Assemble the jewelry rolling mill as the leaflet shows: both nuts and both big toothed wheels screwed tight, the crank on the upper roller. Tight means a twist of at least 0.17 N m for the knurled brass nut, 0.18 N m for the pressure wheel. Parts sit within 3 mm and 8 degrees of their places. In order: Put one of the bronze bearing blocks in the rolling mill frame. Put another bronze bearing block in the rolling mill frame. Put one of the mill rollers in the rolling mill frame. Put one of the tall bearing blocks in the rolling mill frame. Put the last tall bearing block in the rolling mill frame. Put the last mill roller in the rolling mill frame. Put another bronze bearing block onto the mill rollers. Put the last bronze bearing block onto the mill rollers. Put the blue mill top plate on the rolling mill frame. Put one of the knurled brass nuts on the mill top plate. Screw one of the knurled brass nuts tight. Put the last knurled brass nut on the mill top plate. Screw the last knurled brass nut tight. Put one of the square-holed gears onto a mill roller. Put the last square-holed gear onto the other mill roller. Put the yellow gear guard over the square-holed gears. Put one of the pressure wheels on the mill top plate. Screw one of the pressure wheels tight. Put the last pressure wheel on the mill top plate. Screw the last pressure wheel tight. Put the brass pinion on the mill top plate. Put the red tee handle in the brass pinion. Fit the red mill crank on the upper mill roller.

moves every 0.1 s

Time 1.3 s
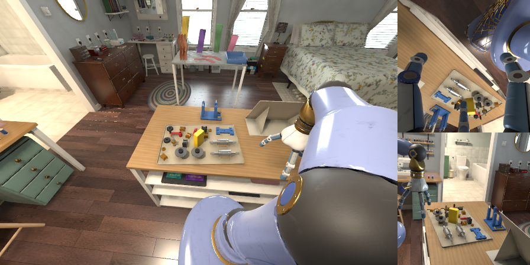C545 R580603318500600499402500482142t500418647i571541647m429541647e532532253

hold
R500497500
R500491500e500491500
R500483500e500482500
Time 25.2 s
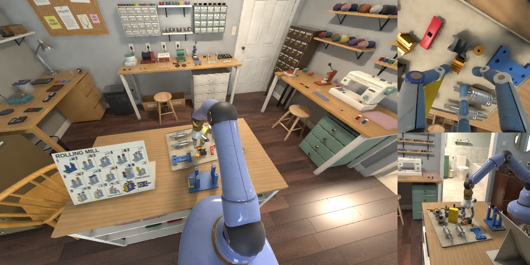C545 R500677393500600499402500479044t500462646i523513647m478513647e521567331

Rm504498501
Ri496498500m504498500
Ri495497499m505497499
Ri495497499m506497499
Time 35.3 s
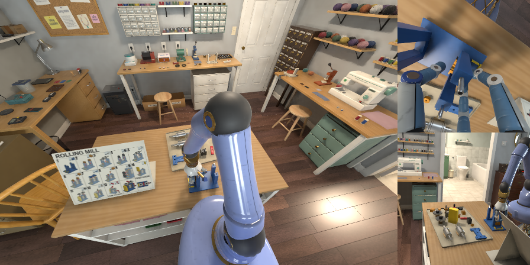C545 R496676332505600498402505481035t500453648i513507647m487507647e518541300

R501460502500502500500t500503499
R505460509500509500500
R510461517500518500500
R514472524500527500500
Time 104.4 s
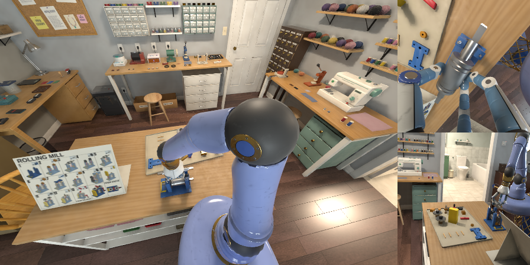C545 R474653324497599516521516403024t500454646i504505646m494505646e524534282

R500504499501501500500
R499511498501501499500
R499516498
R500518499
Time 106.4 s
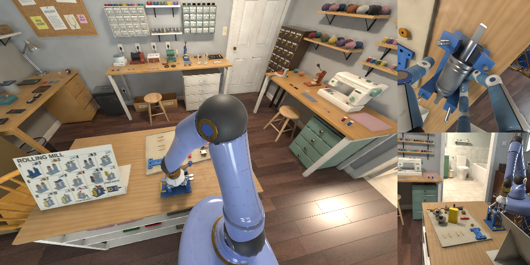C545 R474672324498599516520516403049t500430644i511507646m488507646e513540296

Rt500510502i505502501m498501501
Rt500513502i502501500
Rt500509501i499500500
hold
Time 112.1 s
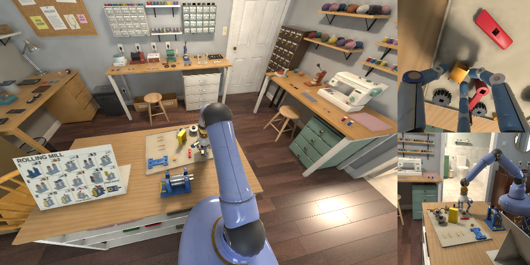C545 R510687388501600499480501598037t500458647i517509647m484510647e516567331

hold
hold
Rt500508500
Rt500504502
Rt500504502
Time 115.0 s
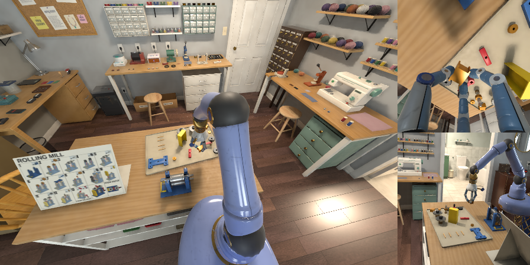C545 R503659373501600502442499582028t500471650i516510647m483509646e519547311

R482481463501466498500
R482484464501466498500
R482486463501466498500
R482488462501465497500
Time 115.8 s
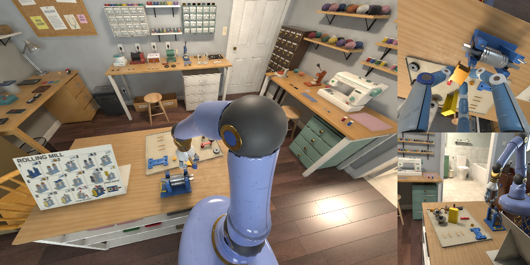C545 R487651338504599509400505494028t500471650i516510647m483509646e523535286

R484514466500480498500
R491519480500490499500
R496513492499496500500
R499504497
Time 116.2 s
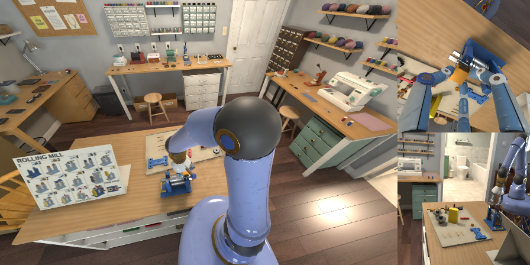C545 R483657330504599510402506479028t500471650i516510647m483509646e520535285

hold
hold
hold
hold
R499502501501500499500
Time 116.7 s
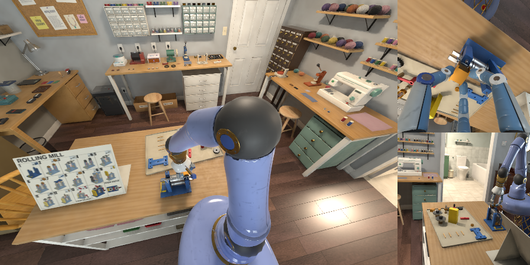C545 R483657330504599510402506479028t500471650i516510647m483509646e520535285

R499504501
R500505501501501499500
R501505500
R500503499
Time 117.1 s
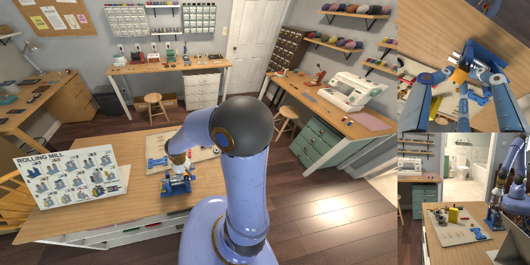C545 R483659331505599511402507480028t500471650i516510647m483509646e519536287

R500501498
R500502499497500500500
R500503501494500499500
R499504503492500499500
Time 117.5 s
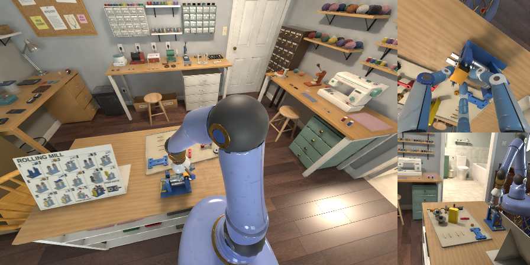C545 R483660330506600505402507480028t500471650i516510647m483509646e518536289

R499503504492500499500
R500502502495500499500
hold
hold
hold
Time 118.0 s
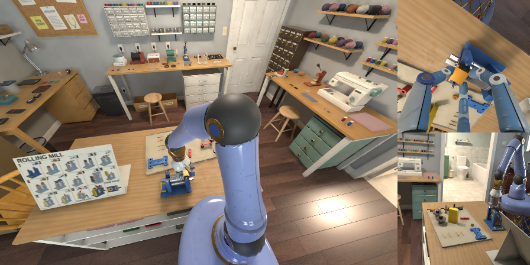C545 R483661331507600499402507480028t500471650i516510647m483509646e517538294

R500501500
R500504500
R500506500
R501505500
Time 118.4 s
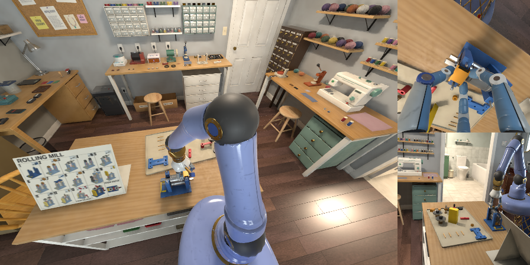C545 R483663331507600499402507479028t500471650i516510647m483509646e516539295

R501503500
hold
Ri501500500m501501501
hold
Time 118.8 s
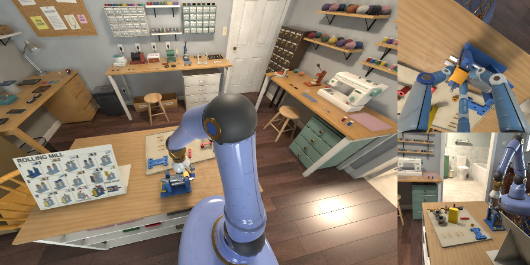C545 R483664331507600499402507479029t500471650i516510646m483510646e516539295

Rt500493499m501501501
Rt500495499m501499500
Rt500496498m502497499
Rt500493499m502496499
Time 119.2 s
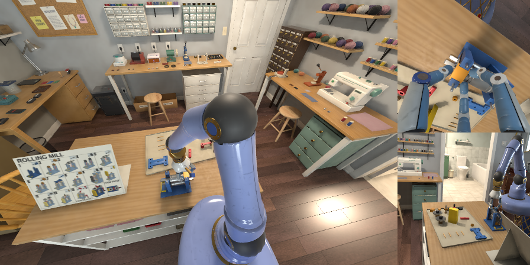C545 R483664331507600499402507480032t500467649i517511647m483510647e516539295

Rt500490500i500499500m502496498
Rt500488501i500500501m502496498
Rt500490501i500500501m501496498
Ri501500500m501497498
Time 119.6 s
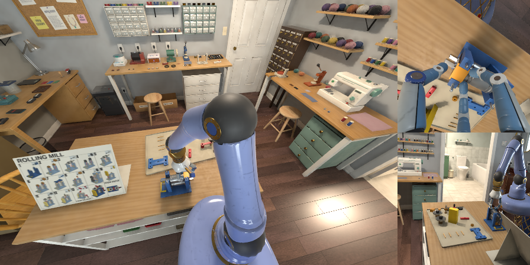C545 R483664331507600499402507479040t500455649i518511647m484509646e516539295

Rt500497500
Rm501498499
Rm501499500
Rm500499501
Rm501499501
R500500500m501499501
R499498500
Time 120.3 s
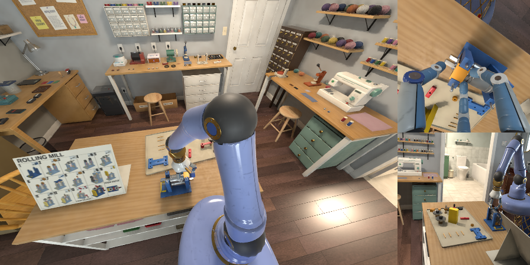C545 R483664331507600499402507479043t500452649i518511647m484509647e516539295

R498496500
R498489502
R501482507501502500500t500501499m500500499
R507477522502510500500t500504498
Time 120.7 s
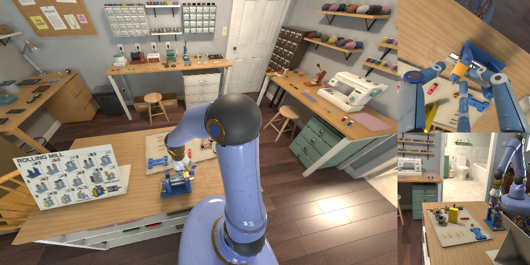C545 R482659332507600500402507481041t500453649i519510647m484509647e518538293

R512478537503520499500t500505498
R515484545505529499500m499501500
R515491545507534499500t500502499
R514495542508535500500
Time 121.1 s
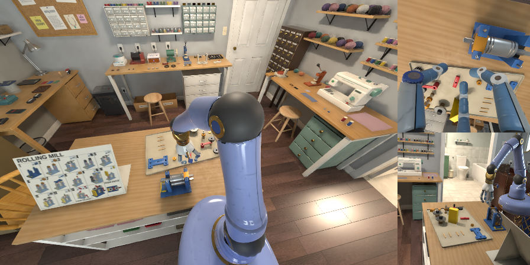C545 R488652350509600503402508521039t500458647i519510647m484509646e519539295

R513498539508535501500t500501500
R513500536509536501500
R512500534509536502500
R511501533509536503500
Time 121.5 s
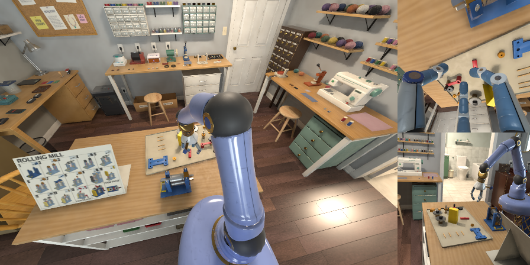C545 R494651366511599510427501568038t500458647i519510647m484510646e516542301

R511502532509535503500e488508510
R510502531509535503500
R510502530509535504500
R511503530510535505500
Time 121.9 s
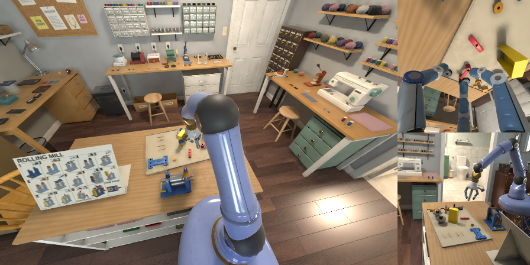C545 R498652379513598516466490594038t500459647i519510647m484510646e511546306

R511504530510534505500
R510504529510534506500
R509505529510535507500
R510505529510535507500
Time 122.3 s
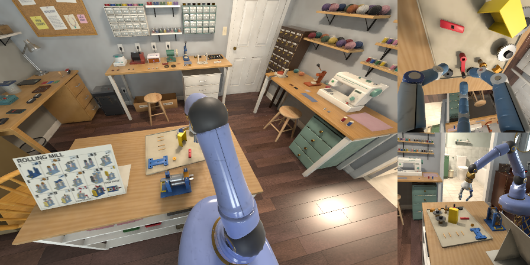C545 R502654393515596523525474593038t500459647i519510647m484510646e507551311

R510505530510534508500
R510506530511533509500
R511507530511534509500
R511508530511534509500
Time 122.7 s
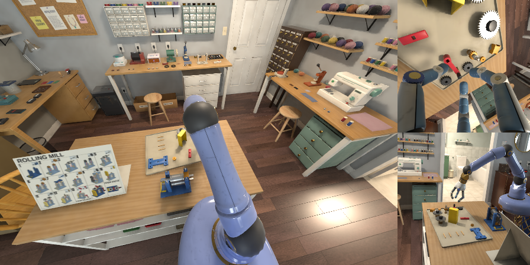C545 R507657407516594529571468563038t500459647i519510647m484510646e502558317

R511509532511533510500
R511510533511533511500
R512512533511533511500
R512515535512532511500
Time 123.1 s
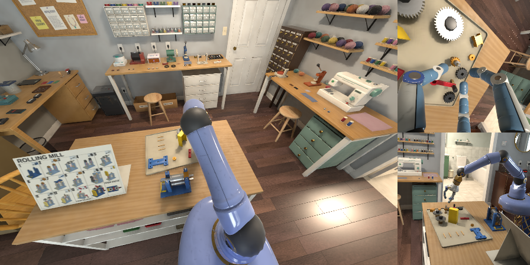C545 R511661419518592534594474522038t500459647i519510647m484510647e499569325

R513518538512532512500
R514524540512532513500
R514529539511528512500
R512531530508519508500
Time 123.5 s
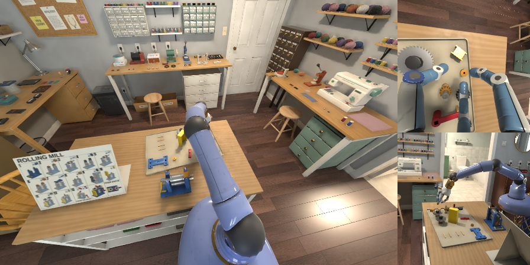C545 R516669436520589540596491472038t500459647i519510647m484510647e501587336

R507528518505509504500
R504517509
R502505503501500501500
hold
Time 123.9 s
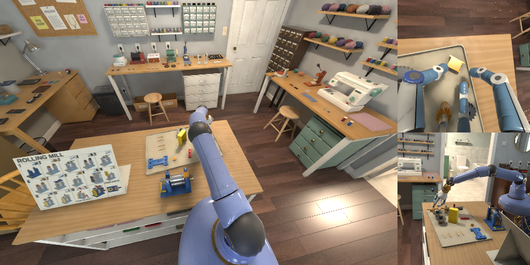C545 R519679443520588543591499459038t500459647i519510647m484510647e503596340

R500500499
hold
Rt500496500i496498501m504498501
hold
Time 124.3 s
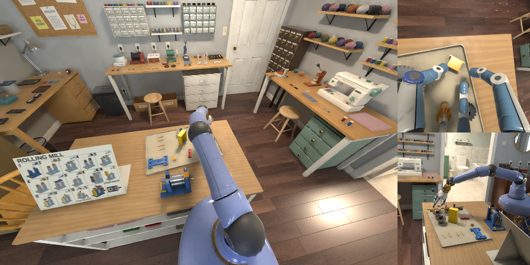C545 R519679443520588543591499460038t500458647i518510647m484509647e503595340

Rt500497500i496498500m504498500
Ri495497499m503498499
hold
hold
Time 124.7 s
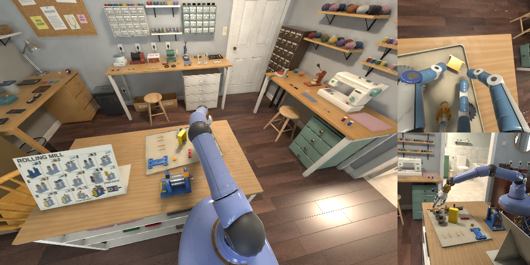C545 R519679443520588543591499460033t500455647i513507647m488507647e503595340

hold
hold
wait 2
R500507504
R500516507
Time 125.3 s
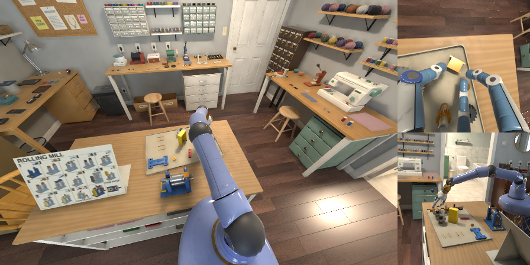C545 R519681444520588543591499460032t500455647i512507647m488507647e503597341

R502521510
R504520510
R502515508
R499509506
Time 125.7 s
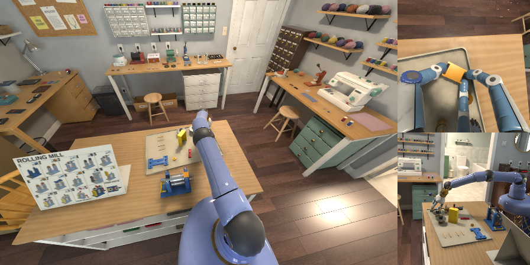C545 R520688447520588542591499459032t500455647i512507647m488507647e507607343

R498504503
R500501501
hold
Rm499500501
Rt500510500m499500500
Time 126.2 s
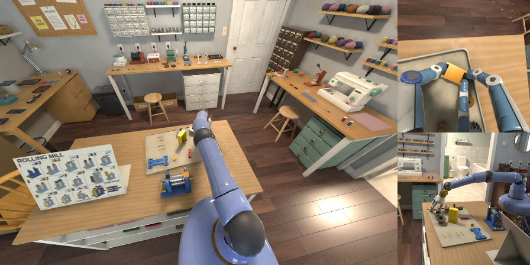C545 R519689448520588543591499460032t500455647i512507647m489507647e508609344

Rt500504502
Rt500504503
R500500500t500504502m500499500
Rt500505502i500499499m501499500
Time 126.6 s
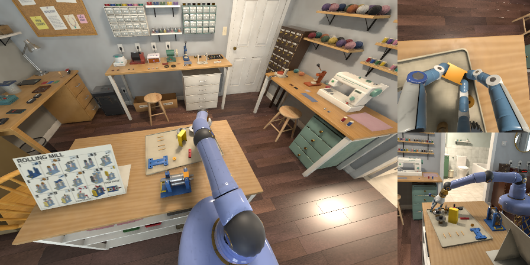C545 R519689448520588543592499460030t500459650i512507647m488507647e508609344

Rt500506501i501499499m501498500
Rt500507500
Ri501498499m501497499
Rt500506500i500497499m501496498
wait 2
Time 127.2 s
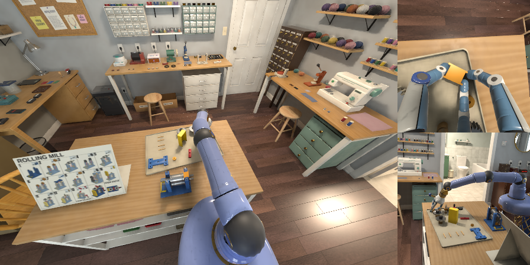C545 R519689448520588543592499460029t500460651i512508646m489508647e508609344

R500494500
R500489500
R500486500
R500487500
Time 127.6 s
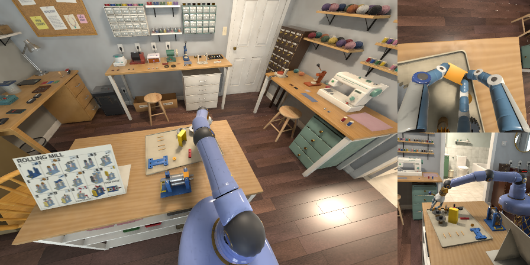C545 R519686448520588543592499460029t500460652i512508646m489508646e508607344

R499491500
hold
hold
hold
R499488497
